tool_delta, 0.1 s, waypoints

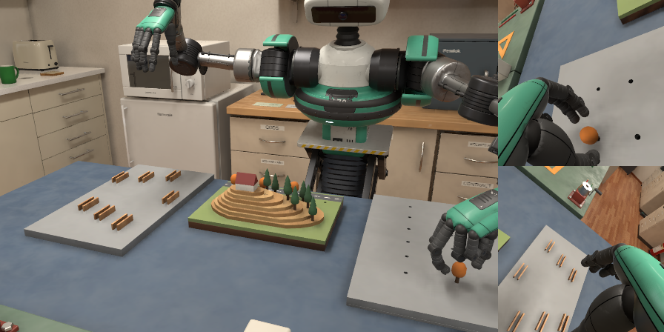R -215 129 1084, -1 100 0, -36 0 -93, 96, tips 15 -12 123, 21 106 124, 4 106 125, -13 107 122, -28 104 102. L 337 397 602, -1 100 0, 100 1 7, 42, tips 15 -19 124, 24 -75 125, 6 -76 125, -10 -40 66, -22 -39 60. Base. Camera 453, -1 35 94, 100 2 0

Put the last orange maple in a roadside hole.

R501500500500501500500 L500500501500500500499t500498500i500502500m500502500r500500500l500500500 B500501500
